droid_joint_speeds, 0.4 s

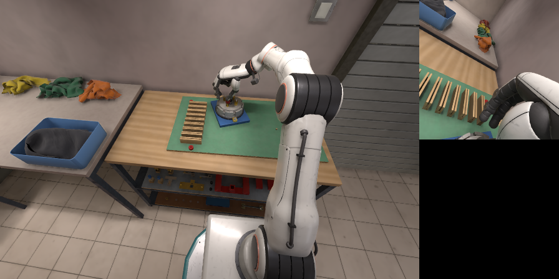R joints 2 38 72 30 76 -115, 747 158 920, 6 17 -98, 31 93 18, 26, tips 21 42 177, 34 90 178, 8 90 178, -14 57 94, -30 56 84. Torso joints 406. Base. Head 5 52. Camera 18 164 1466, 62 6 -78, 9 -100 0

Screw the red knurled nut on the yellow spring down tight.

[-0.02, 0.30, -0.59, -0.61, 0.59, -0.19, 0.87, 0.001, 0.018, -0.004, -0.001, -0.011, -0.001, 0.000, -0.004, -0.001, 0.000, -0.002, -0.004, 0.001, -0.001, -0.003, 0.000, 0.000, 0.000, 0.000, 0.00, 0.00]
